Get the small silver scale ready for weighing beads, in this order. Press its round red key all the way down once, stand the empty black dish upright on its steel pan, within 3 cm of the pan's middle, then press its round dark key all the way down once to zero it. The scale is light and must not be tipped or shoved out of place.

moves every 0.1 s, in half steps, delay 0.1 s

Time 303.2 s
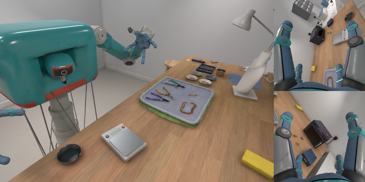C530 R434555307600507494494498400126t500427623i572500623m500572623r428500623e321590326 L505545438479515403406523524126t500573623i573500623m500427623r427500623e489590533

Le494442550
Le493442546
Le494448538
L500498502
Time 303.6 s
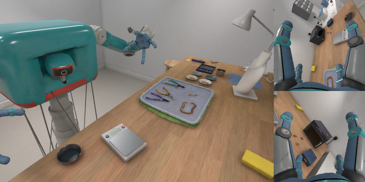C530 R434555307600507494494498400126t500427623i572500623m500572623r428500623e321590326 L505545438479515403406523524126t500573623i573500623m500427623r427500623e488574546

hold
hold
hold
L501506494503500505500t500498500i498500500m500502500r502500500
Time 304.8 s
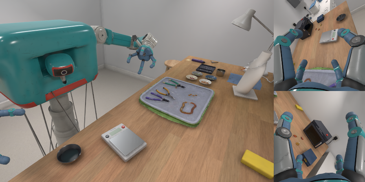C530 R434555307600507494494498400126t500427623i572500623m500572623r428500623e321590326 L506563424474530408404484522089t500554624i549500623m500451623r451500623e499564541

L490550451526494525500t500492500i489500500m500511500r511500500
L487550448527494523500t500492500i488500500m500512500r512500500
L485548446527492523500t500491500i488500500m500512500r512500500
L481548447529490523500t500491500i488500500m500512500r512500500
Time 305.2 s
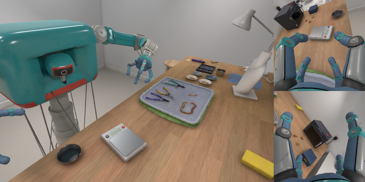C530 R434555307600507494494498400126t500427623i572500623m500572623r428500623e321590326 L504573414473541413407465513070t500546624i538500624m500462624r462500624e506561533

L477550448531488520500t500489500i494500500m500506500r506500500
L474548446532486516500t500488500i494500500m500506500r506500500
L472548445531486514500t500487500i496500500m500504500r504500500
L473546446531484510500t500493498i487500496m500513496r513500496
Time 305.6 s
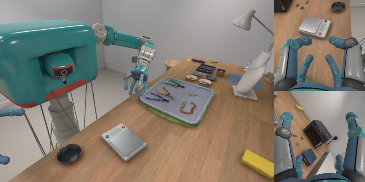C530 R434555307600507494494498400126t500427623i572500623m500572623r428500623e321590326 L498586400474558423413451492045t500531624i528500624m500472624r472500624e517562514

L473544450530480508500t500497500i498500500m500502500r502500500
L477536458525480503500t500498500
L481528465520484500500i504500501m500496501r496500501
L487518476514488499500
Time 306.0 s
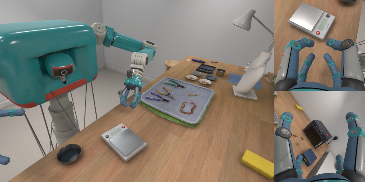C530 R434555307600507494494498400126t500427623i572500623m500572623r428500623e321590326 L494595391482572433417452471038t500526623i525500623m500475623r475500623e520566497

L491508488508492500500
L495504495
hold
hold
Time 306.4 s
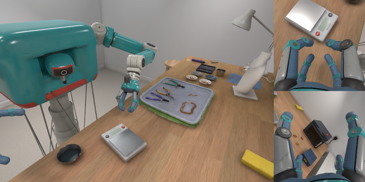C530 R434555307600507494494498400126t500427623i572500623m500572623r428500623e321590326 L493597389484574435419453466038t500526623i526500623m500474623r474500623e520567493

hold
hold
hold
L498494502
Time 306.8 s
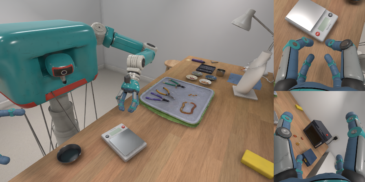C530 R434555307600507494494498400126t500427623i572500623m500572623r428500623e321590326 L493597389484574435419453466038t500526623i526500623m500474623r474500623e520567493

hold
hold
hold
L496498482t500495500i496500500m500504500r504500500
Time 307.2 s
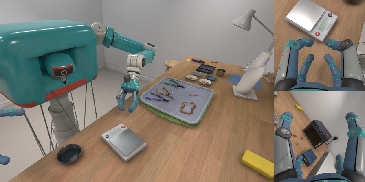C530 R434555307600507494494498400126t500427623i572500623m500572623r428500623e321590326 L493597389484574435419453466038t500526623i526500623m500474623r474500623e520566493

L494500462
R498498500 L493502457t500495500i496500500m500504500r504500500
L492504463t500495500i495500500m500505500r505500500
L493506469t500495500i495500500m500505500r505500500
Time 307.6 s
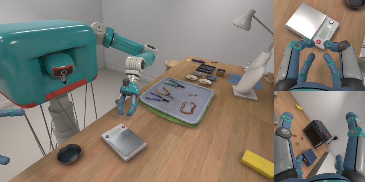C530 R434555307600507494494498400126t500427623i572500623m500572623r428500623e321590326 L492598381484574435419453466028t500520623i521500623m500479623r479500623e520568485

L494510473t500495500i495500500m500505500r505500500
L495512477t500495500i495500500m500505500r505500500
L496512482t500495500i495500500m500505500r505500500
L498512488t500495500i495500500m500505500r505500500
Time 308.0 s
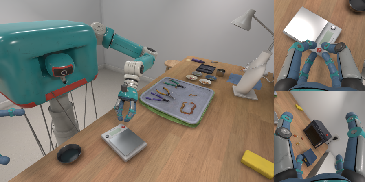C530 R434555307600507494494498400126t500427623i572500623m500572623r428500623e321590326 L491600375484574435419452466016t500514623i516500623m500484623r484500623e519570480

L499512494t500495500i495500500m500505500r505500500
L497510496t500495500i495500500m500505500r505500500
L498506498t500495500i495500500m500505500r505500500
Lt500494500i495500500m500505500r505500500
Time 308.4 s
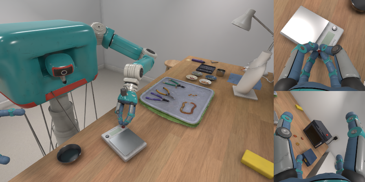C530 R434555308600507494494498400126t500427623i572500623m500572623r428500623e321590326 L491603374484574435419452466006t500508624i511500623m500489623r489500623e518571479

Li494500500m500506500r506500500
Lt500496499i494500499m500506499r506500499
Lt500496498i495500498m500504498r505500498
Lt500493497i492500496m500507496r508500496
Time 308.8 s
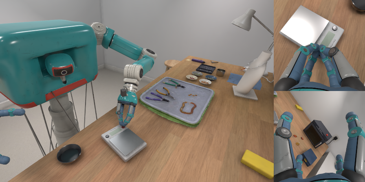C530 R434555308600507494494498400126t500427623i572500623m500572623r428500623e321590326 L491603374484574435419452466000t500506625i508500625m500493624r492500625e518572479

L500502502m500507496
L500506502t500493497i492500496r508500496
L498508500502500500500
L498508500
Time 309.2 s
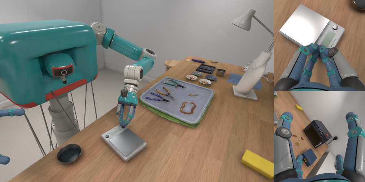C530 R434555308600507494494498400126t500427623i572500623m500572623r428500623e321590326 L491605374484574435419453466000t500505625i508500624m500493624r492500624e518572479

L500508500
L498508502t500494497
L498510502t500494496i493500496r507500496
L500512502
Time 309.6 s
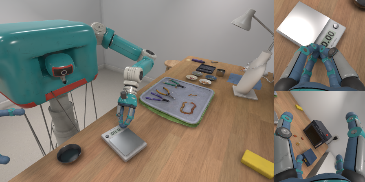C530 R434555308600507494494498400126t500427623i572500623m500572623r428500623e321590326 L490606374484574435419453466000t500505625i508500624m500493624r493500624e517573479

L500498500500500500500t500495496
Lr505500497
hold
Lm500506497
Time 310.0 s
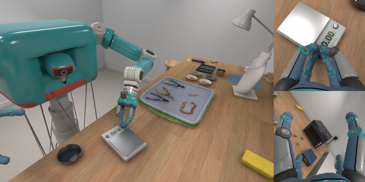C530 R434555308600507494494498400126t500427623i572500623m500572623r428500623e321590326 L491606374484574435419452466000t500506624i508500624m500493623r492500623e517573479

Lr505500497
hold
L500498502t500495497i494500496
L500486502
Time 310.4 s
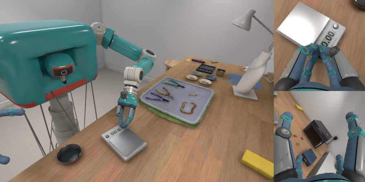C530 R434555308600507494494498400126t500427623i572500623m500572623r428500623e321590326 L491606374484574435419452466000t500506624i508500624m500493623r492500623e517573479

L500474500i494500497
L498476500i494500497
Lr505500497
hold
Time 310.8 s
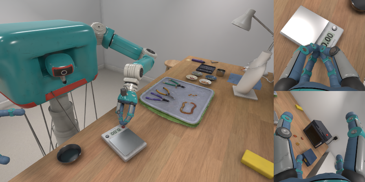C530 R434555307600507494494498400126t500427623i572500623m500572623r428500623e321590326 L491602374484574435419453466000t500506623i508500624m500493623r492500623e518571479

hold
L493478495500502500500t500498498i496500497m500504497r503500498
L483460489500504500500t500509500i507500500m500493500r493500500
L458452476500506500500t500518500i520500501m500480501r480500501
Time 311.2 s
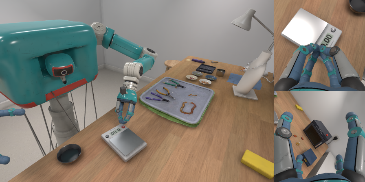C530 R434555308600507494494498400126t500427623i572500623m500572623r428500623e321590326 L490599374483574435418453467000t500506623i509500623m500493623r491500623e518570478

L433456465500508500500t500526500i524500500m500476500r476500500
L422468459500508498500t500520500i519500500
L420482457498508500500t500511500r490500500
L422492457498508500500t500503500i504500500m500495500
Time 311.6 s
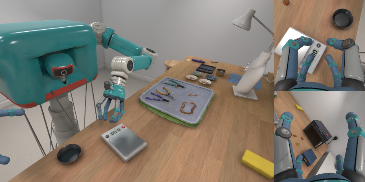C530 R434555307600507494494498400126t500427623i572500623m500572623r428500623e321590326 L475592366480574436416453472045t500531623i530500623m500472623r470500623e517567466

L429502462500506500500i501500500
L436510466500506500500
L442516469498506500500t500499500i499500500r501500500
L452520475498506500500
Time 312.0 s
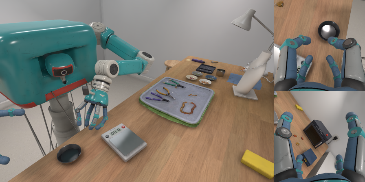C530 R434555307600507494494498400126t500427623i572500623m500572623r428500623e321590326 L460594358476574437415452476050t500532623i532500623m500469623r468500624e511569453

L461522480
L470526486500504500500t500499500
L480526490500504500500
L489524496
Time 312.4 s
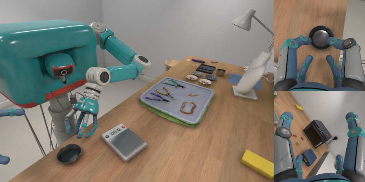C530 R434555307600507494494498400126t500427623i572500623m500572623r428500623e321590326 L452599353474574438415452479048t500531623i531500623m500469623r469500623e506572446

L494518499
L498510500
hold
hold
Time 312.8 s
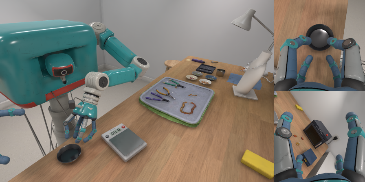C530 R434555308600507494494498400126t500427623i572500623m500572623r428500623e321590326 L451603353474574438415452480048t500531623i531500623m500469623r469500623e505574446

hold
L497506496498500500500t500495500i494500500m500505500r506500500
L495516495
L495522495t500495500i494500500m500505500r506500500
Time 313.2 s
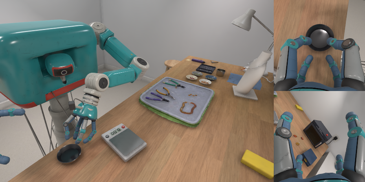C530 R434555308600507494494498400126t500427623i572500623m500572623r428500623e321590326 L451604352474573437415452480044t500528623i529500624m500471623r471500624e504575446

L497524495t500495500i494500500m500505500r506500500
L497522496t500495500i494500500m500505500r506500500
L498514498t500495500i494500500m500505500r506500500
L498508500t500495500i494500500m500505500r506500500
